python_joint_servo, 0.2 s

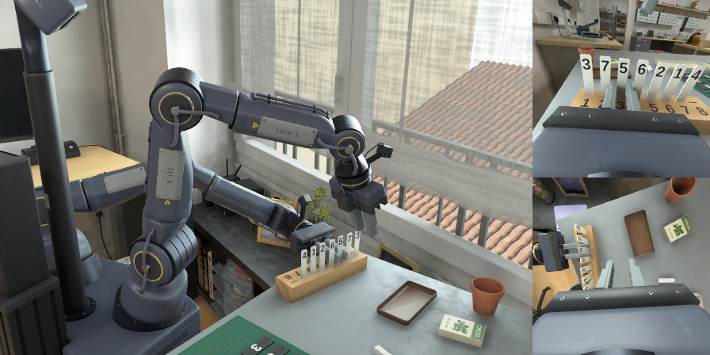R joints 79 -7 25 95 3 59 143, 309 -544 187, 32 -12 -94, -35 -94 0, 26. L joints -35 93 24 43 62 49 62, 386 -453 57, -35 -94 -7, -94 35 0, 15. Torso joints 436. Camera -617 -894 664, 79 51 -35, 54 -84 0
right.servo_j([1.382, -0.128, 0.443, 1.660, 0.061, 1.027, 2.496])
right.gripper.move(0.026)
left.servo_j([-0.615, 1.616, 0.422, 0.758, 1.076, 0.857, 1.078])
left.gripper.move(0.015)
torso.move(0.436)

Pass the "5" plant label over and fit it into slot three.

left.servo_j([-0.617, 1.617, 0.420, 0.759, 1.074, 0.855, 1.080])
left.gripper.move(0.030)
